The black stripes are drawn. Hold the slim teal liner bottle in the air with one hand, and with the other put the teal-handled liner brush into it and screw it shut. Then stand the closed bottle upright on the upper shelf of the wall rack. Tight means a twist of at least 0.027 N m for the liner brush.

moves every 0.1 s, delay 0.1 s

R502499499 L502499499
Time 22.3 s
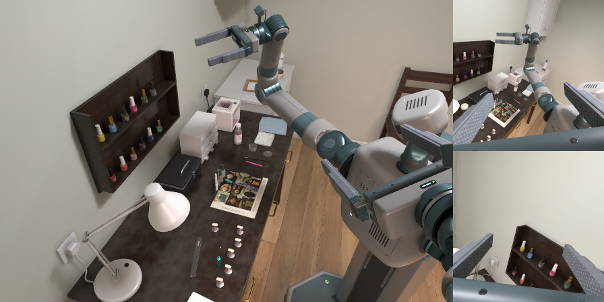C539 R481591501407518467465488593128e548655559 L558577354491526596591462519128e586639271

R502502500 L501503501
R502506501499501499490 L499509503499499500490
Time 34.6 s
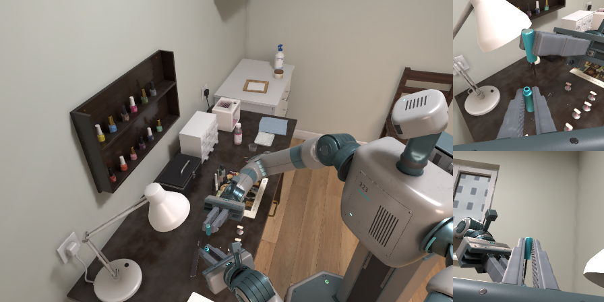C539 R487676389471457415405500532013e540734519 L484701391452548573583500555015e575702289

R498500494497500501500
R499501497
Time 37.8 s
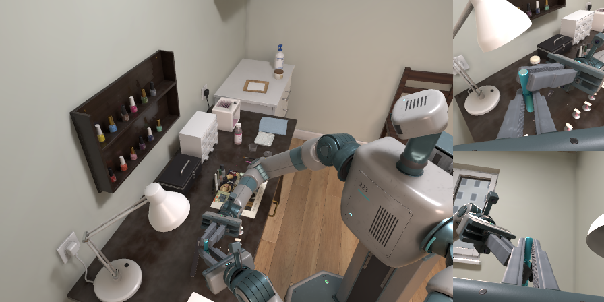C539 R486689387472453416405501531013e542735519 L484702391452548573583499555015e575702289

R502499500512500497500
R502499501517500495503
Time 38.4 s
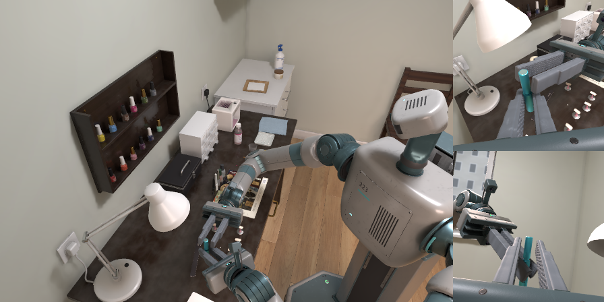C539 R486689388468484406405501532027e536723527 L484701391452548573583500555015e575702289

R503499503530499491500 L502499500500503500500
R502498503530500491500e458441500 L502499500500505500500
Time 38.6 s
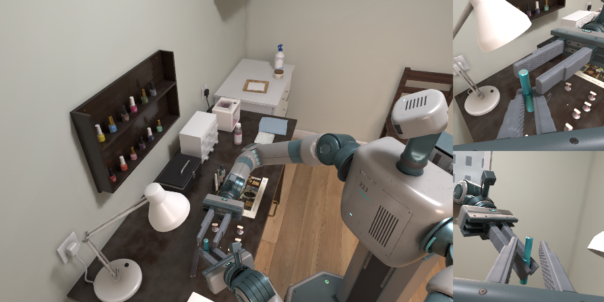C539 R486689388468502405405501532040e529712529 L484701391452548573584500555015e575702288

R502497503531499495500e459451486 L502499500500507500500
R503497502532496499500 L502499500500508500500e496495502
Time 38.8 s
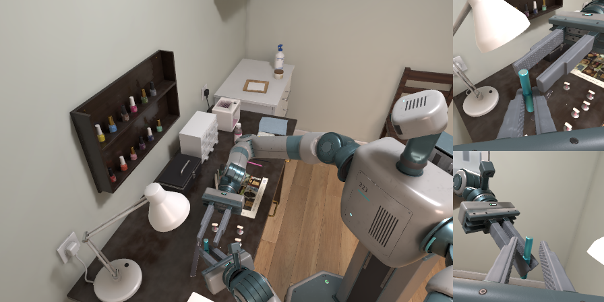C539 R486689389469521407405500532040e522703528 L484701391455548575585499552015e574702289

R503497502534491508500 L502499500500509500500
R503496501535485516500 L503498500500509501500
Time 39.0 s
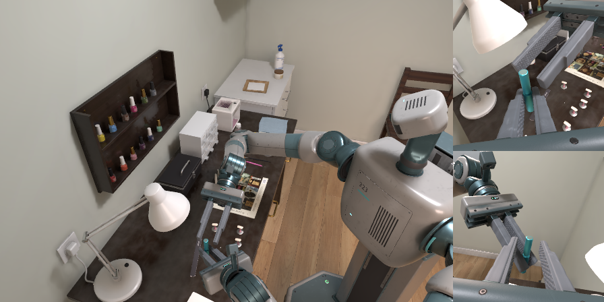C539 R486689389471539412405494529040e515695523 L484702391459548577588499548015e573700289

R503496500537478524500 L503498500500510501500
R502496499540470528500 L503498500500511500500
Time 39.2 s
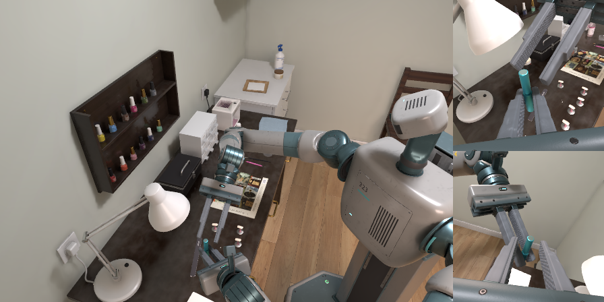C539 R487688390474554420404479517040e508688517 L485702391463548579591500543015e573700290

R501496498541463529500 L503499500500511500500
R501496498541458527500 L503499500500511500500
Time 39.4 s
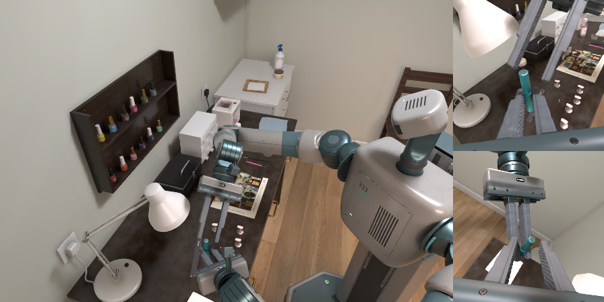C539 R487688389478568430408461491040e501680508 L485701391469548582593500536015e571700291

R501497497539454523500 L503499500500511500500
R501498497538452519500 L503498501500512500500
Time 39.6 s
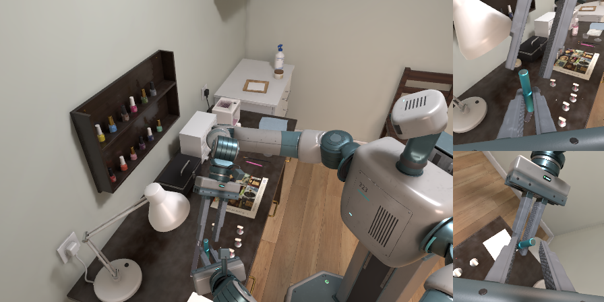C539 R486688389482581443422454458040e496673498 L485702391474548584595500530015e570700293

R501500497536449515500e482458441 L503498500500511500500
R501500497534447511500e489443449 L503498500500511500500e493497509
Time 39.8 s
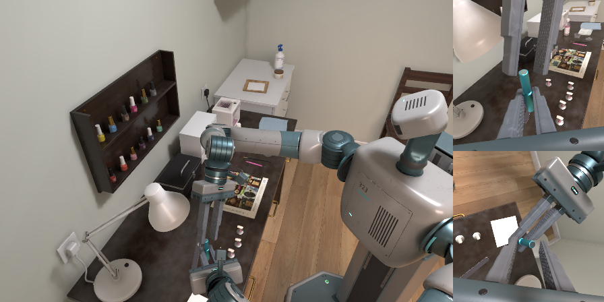C539 R486688388488590459444460428040e492666487 L485702391480548585597500523015e568699295

R501501498531445507500e495435456 L503499500500511500500
R501501498527444503500e500437461 L503499500500511500500
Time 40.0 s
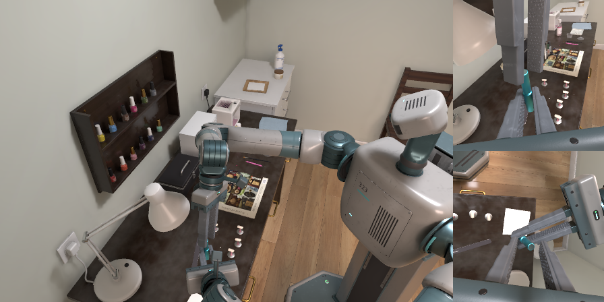C539 R486688388494597475474475407040e491654480 L485702391486548587599499516015e566698297

R500501499521444502500e503449467 L503498501500512500500
R500502500514444501500e503468476 L503499500500511501500
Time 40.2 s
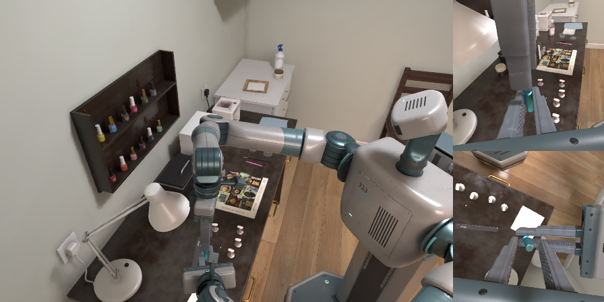C539 R486688388498600491508491401040e492644473 L486701391492548587600499509015e564696299

R500502500507444501500e503479486 L503499500500511501500
R501502500503444500497e502489494 L503499501500510500500
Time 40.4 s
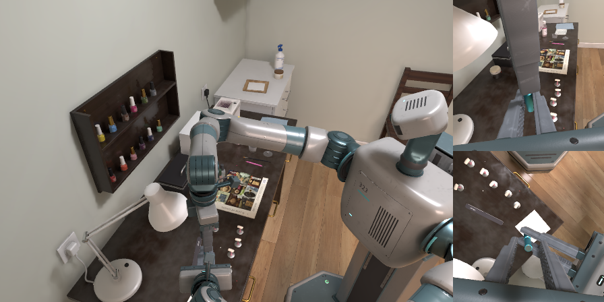C539 R486689388500600498541498409040e492640471 L486701391498548588600500502015e562695302

R501502500500447500500 L502499501499509500500
R502501500500451501497 L502498501499507500500
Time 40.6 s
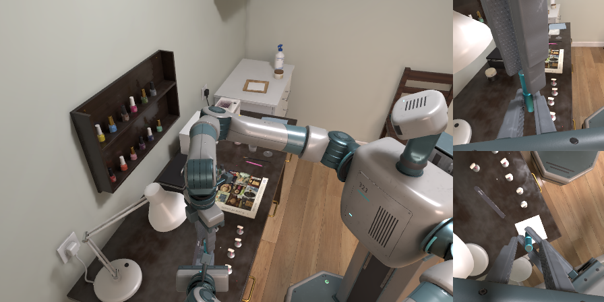C539 R486689388501600500569499428037e492639471 L486701391504548588600500496015e560694304

R502501500500462501500 L502499499500505500500
R502500500500473501497 L502500499500503500500
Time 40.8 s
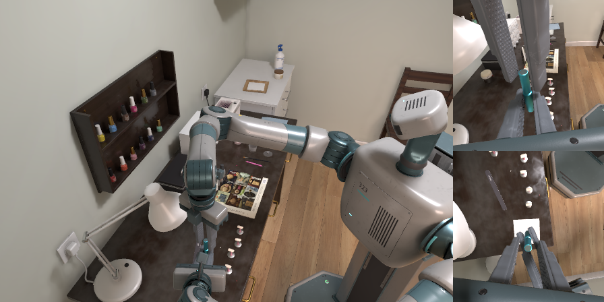C539 R486690388501600500587499451034e492640470 L486701391507548587600500492015e559693306

R501500500500485500500 L502499499500502500500
R501500500500493500496
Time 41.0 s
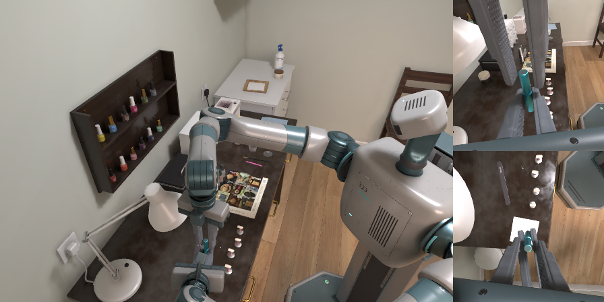C539 R486690388500600500594500465031e492641470 L486701391509548587600500490015e558692306

hold
hold
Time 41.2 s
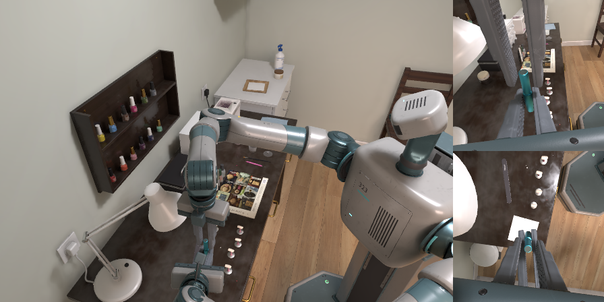C539 R486690388501600500595499468027e492641470 L486701391510548587599500489015e558692306

R502499499500492500497
R502499499500485500500
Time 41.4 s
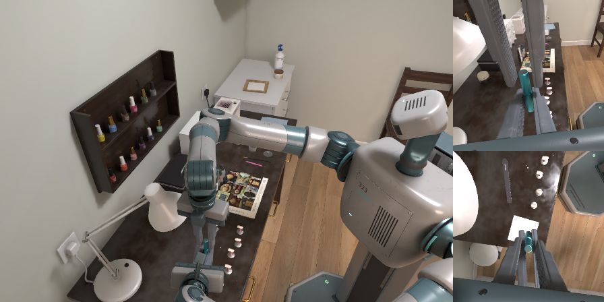C539 R486690388501600500595499468023e492641470 L486701391510548587599500489015e558692306

R502499499500486500497
hold
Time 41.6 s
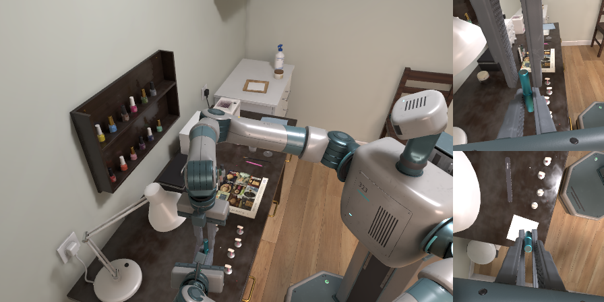C539 R486690388501600500598499479020e492642470 L486701391510548587599500489015e558692306

R502498500500498500497
hold
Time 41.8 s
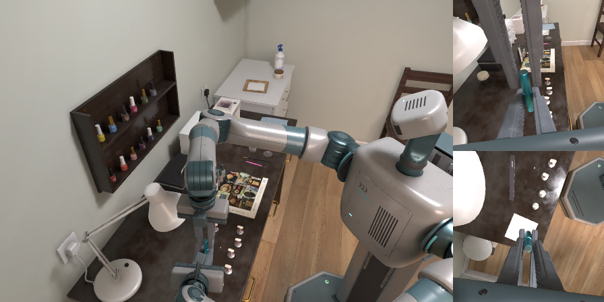C539 R486690388501600500598499482017e492642470 L486701391510548587599500489015e558692306

R501499500500500500497
R501499500
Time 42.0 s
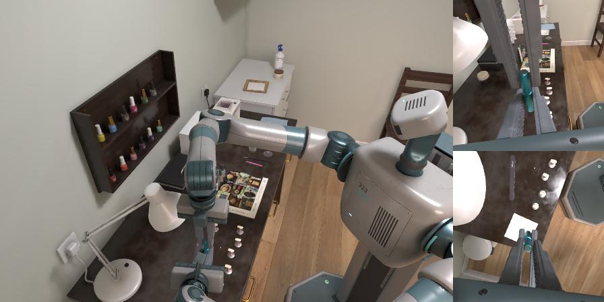C539 R486690388501600500598499482015e492642470 L486701391510548587599500489015e558692306

R501499499500500501497
hold
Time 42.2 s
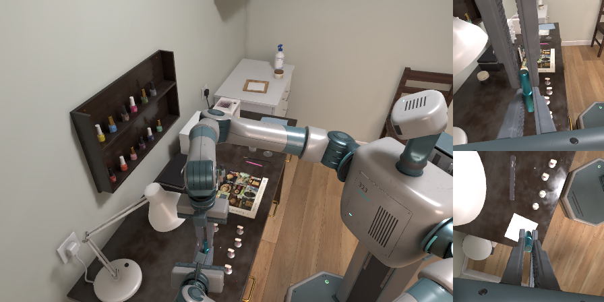C539 R486690388501600500598499482013e492642470 L486701391510548587599500489015e558692306

R502499499500500500497
hold
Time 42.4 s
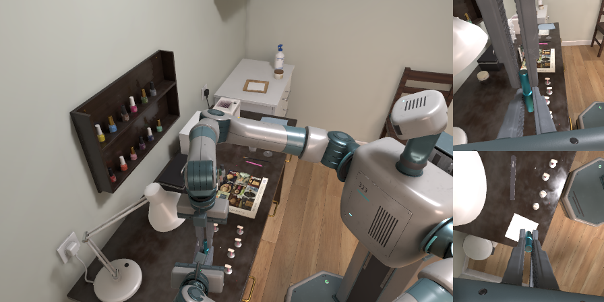C539 R486690388500600500598500482013e492642470 L486701391510548587599500489015e558692306

hold
R502499500499501500500
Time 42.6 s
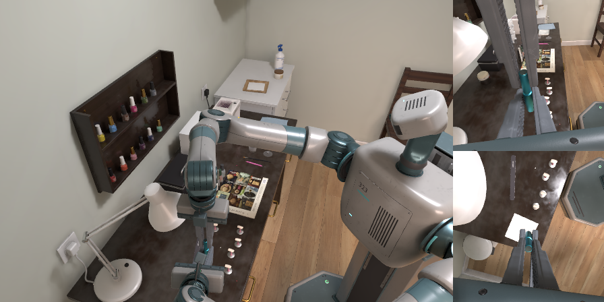C539 R486690388501600500598499482013e492642470 L486701391510548587599500489015e558692306

R502499500500510500500 L501499500500499500500
R502499500500523500500e501495500 L501499500500498500500
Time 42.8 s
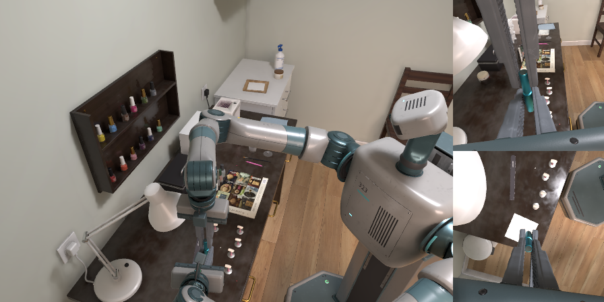C539 R486690388501600500598499481013e492642470 L486701391510548587599500489015e558692306

R502499499500540500500 L501499500501496500500
R502499499500553500500 L501499500501495500500
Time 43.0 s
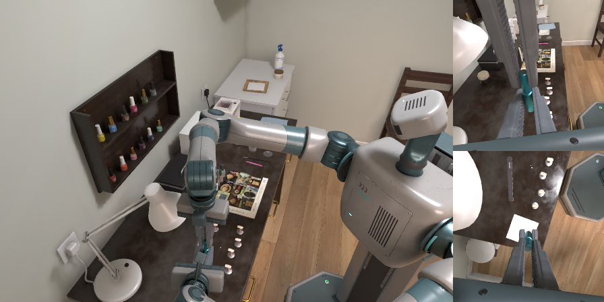C539 R486690388500600500594500466013e492640470 L486701391508548587600500491015e559693306

R502499499500560500500 L501499500500492500500
R502499500500563499500 L500499500500491500500
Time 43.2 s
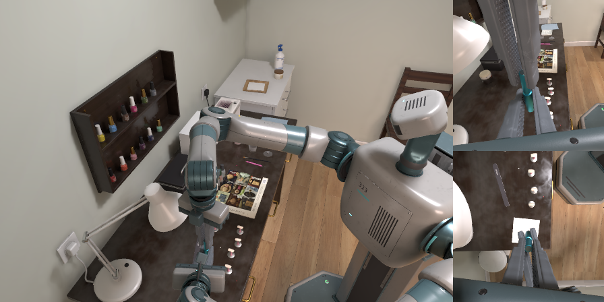C539 R486690388500600500577500437013e492639471 L486701391505548588600500494015e560694304

R502499500500563499500e502491500 L500499500500489500500
R502499499500564500500 L500499500500488500500
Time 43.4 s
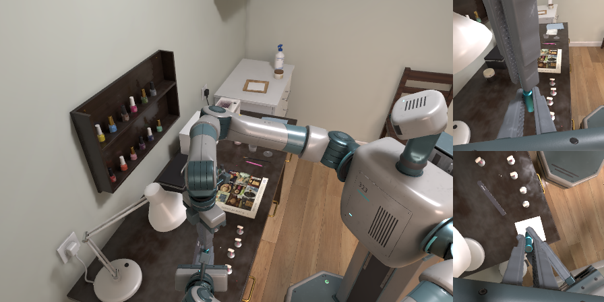C539 R486690388500600500548500412013e493638471 L486701391500548588600500500015e562695301

R502499499500564500500 L500499500500487500500
R502499499500564500500 L500499500500487500500
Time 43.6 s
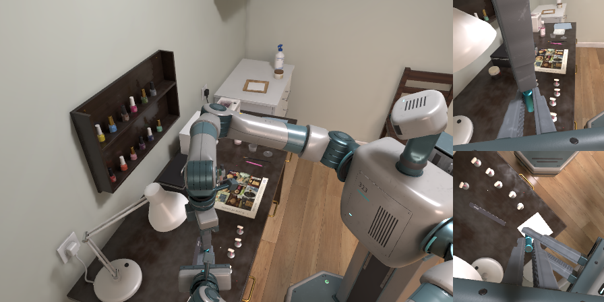C539 R486690388500600500511500401013e493636471 L486701391493548587600500508015e565697298

R502499499500564499500e502492498 L500499500500487500500
R501499500500564500500 L500499500500487500500
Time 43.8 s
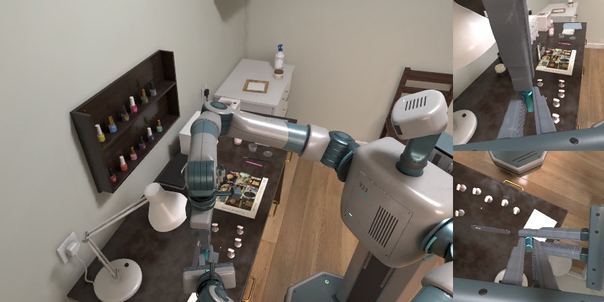C539 R486691388500600500472500404013e494634472 L486701391486548587599500516015e567698295

R502499500500564500500 L500499500500487500500
R502499500500563500500e503489499 L500499500500488500500
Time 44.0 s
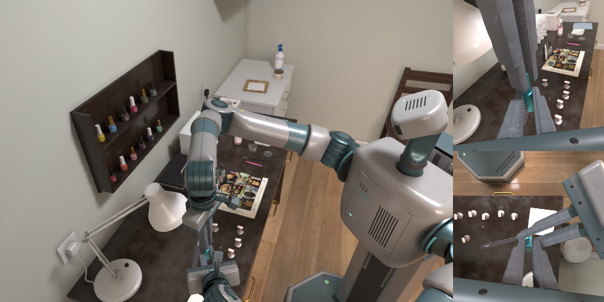C539 R486691388501600500437500422013e494632472 L485701391479548585597500524015e569699293

R501499500500563500500 L500499500500488500500
R501499499500564500500 L500498500500487500500
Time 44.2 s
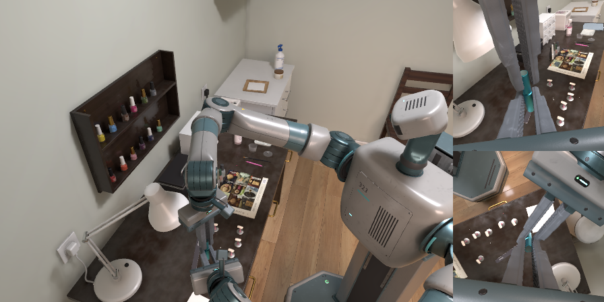C539 R486691388501600500412501452013e495630472 L485701391472548583595500532015e571699291

R501499499501564500500 L500499500500487500500
R501499499501564500500e504488497 L500499499500487500500
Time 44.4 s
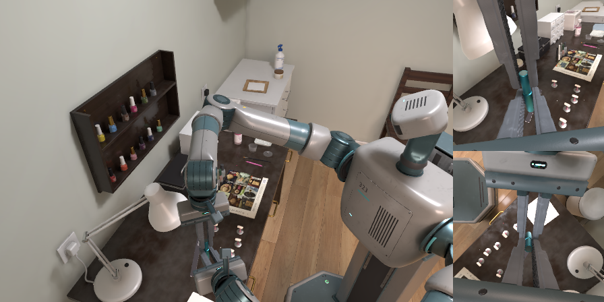C539 R486691388501600500401501489013e495628472 L485701391465548581592500539015e573699289

R501499499500564500500 L500499500500488500500
R501499500500564500500 L500499500499488500500
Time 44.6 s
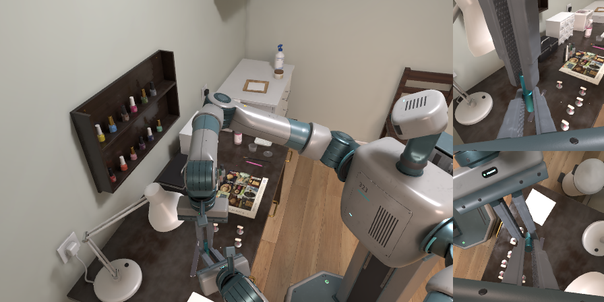C539 R486691387501600500404501528013e496626472 L484701391459548578588499547015e574699288

R502499500500563500500 L500499500499487500500
R501499500501563500500e505486497 L500499500499487500500
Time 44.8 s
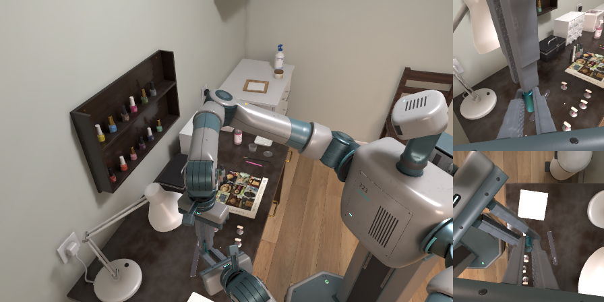C539 R486691388501600500422501562013e497624472 L484701390453548574585499553015e575699287

R501499499501564501500 L500499500500487500500
R501499499501564501500 L501500499500488500500
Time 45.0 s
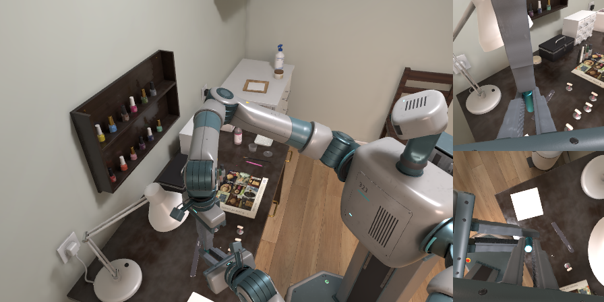C539 R486691388501600500451501587013e498621472 L484701390447548570580500560015e575699286

R502499499500564501500 L501500499500488500500
R501499500500564500500 L501500500499488500500
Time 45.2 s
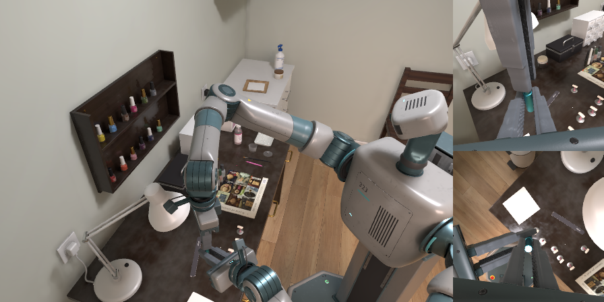C539 R486691387501600500488500599013e499619471 L484701390442548566575499566015e575700287

R501499500500564500500e507485497 L500499500499488500500
R501499500500563500500 L500499500500489500500
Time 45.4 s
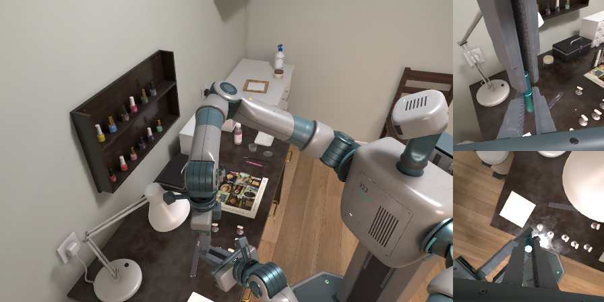C539 R486691387501600500527499596013e500616471 L484701390437548561570500572015e575702288

R501499500500563501500 L501499500500490500500
R501499499500562501500 L501499500500492500500
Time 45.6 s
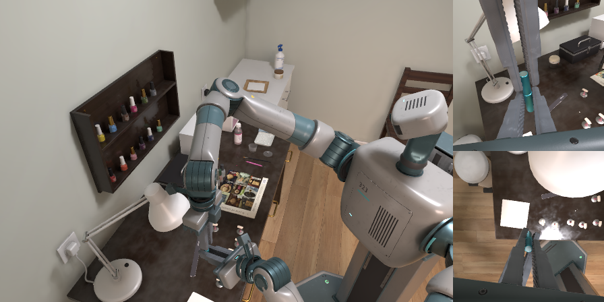C539 R486691388501600500561499579013e502613471 L483701390433548557565499576015e575703289

R501499500500553500500 L501499500500495500500
R500499499500541500500 L501499500500497500500
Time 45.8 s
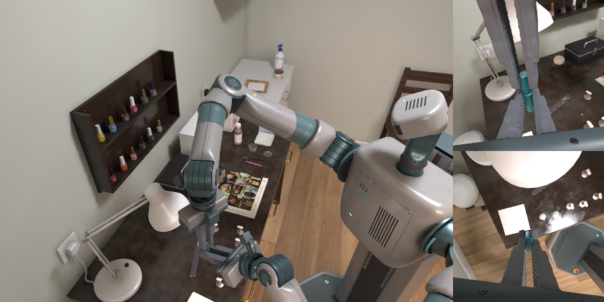C539 R486691388501600500586499551013e503610470 L483701390431548553561499580015e574704290

R501499500500525500500
hold
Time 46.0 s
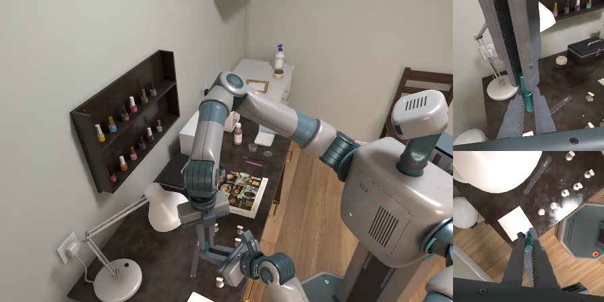C539 R486691388501600500596499530013e504609470 L483701390430548552559499580015e574704291

hold
hold
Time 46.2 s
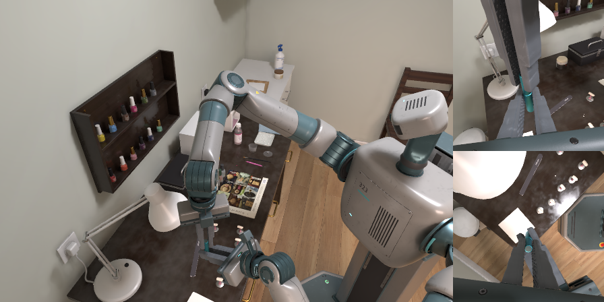C539 R486691388501600500597499524013e504609470 L483701390430548552559499580015e574704291

hold
R501499500500500500514
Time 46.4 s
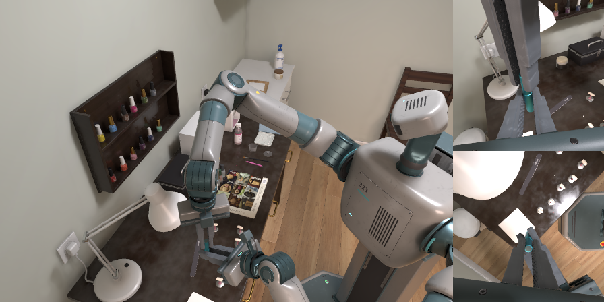C539 R486691388501600500597499524013e504609470 L483701390430548552559499580015e574704291

hold
R501499500
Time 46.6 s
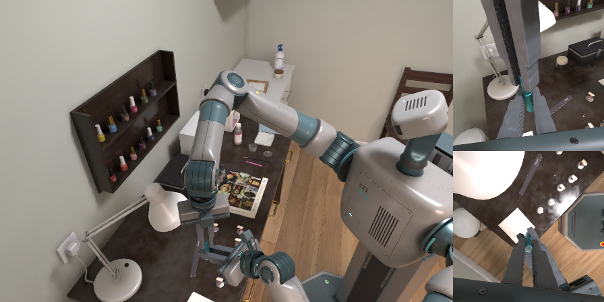C539 R486691388501600500597499524027e504609470 L483701390430548552559499580015e574704291

hold
R501499500500496501500
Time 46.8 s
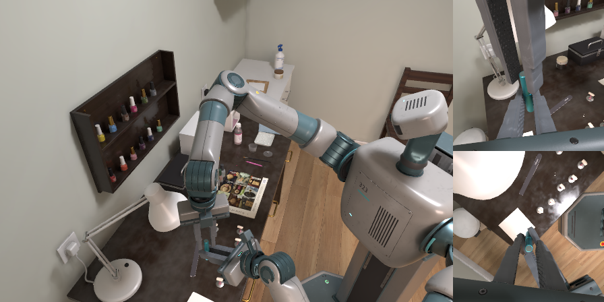C539 R486691388501600500597499524027e504609470 L483701390430548552559499581015e574704291

R501499500500489501500
R501499500500476501500
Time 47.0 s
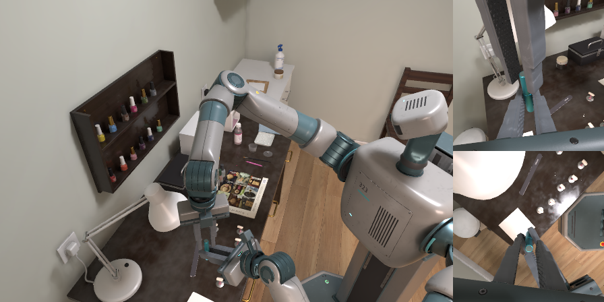C539 R486691388501600500596499526027e504609470 L483701390430548552559499581015e574704291

R501499500500459500500e494511499
R501499500500446501500
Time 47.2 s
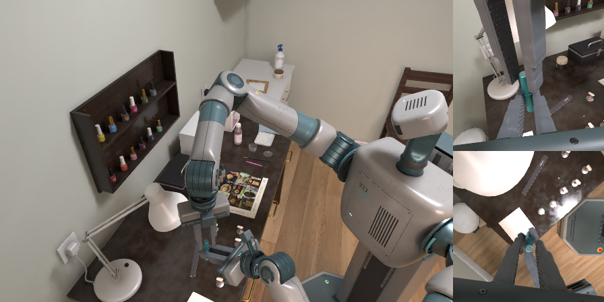C539 R486691387500600500591500541027e503611470 L483701390430548552559499581015e574704291

R501499500498439503500
R501498500496438507500
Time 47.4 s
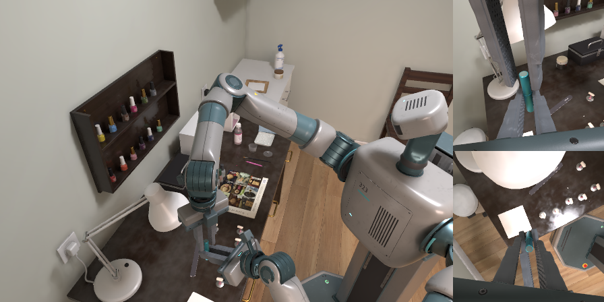C539 R486691387500600500572500570027e502613471 L483701390430548552559499581015e574704291

R501497500493438512500
R501497500492438518500e498513532
